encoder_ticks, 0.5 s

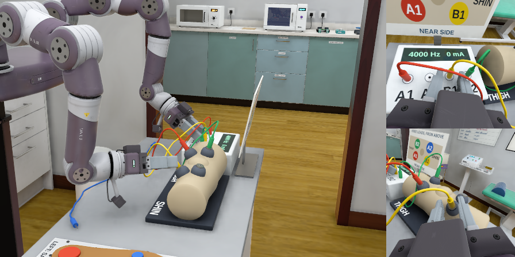R joints 19 85 7 98 -55 -91 -33, 527 -159 908, 81 58 -9, 57 -72 41, 31. L joints 4 70 11 107 -18 -65 -3, 547 163 876, 81 -22 -55, -26 -97 1, 31. Torso joints 806. Base. Camera 781 -1132 1323, -19 93 -31, 98 20 2
2267,3018,2124,3166,1425,1017,1678,31,2098,2849,2174,3268,1843,1306,2017,31,806,0,0,2048

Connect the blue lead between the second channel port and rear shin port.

2328,2908,2115,3253,1306,1197,1709,31,2139,2761,2157,3340,1737,1461,2011,31,806,0,0,2048
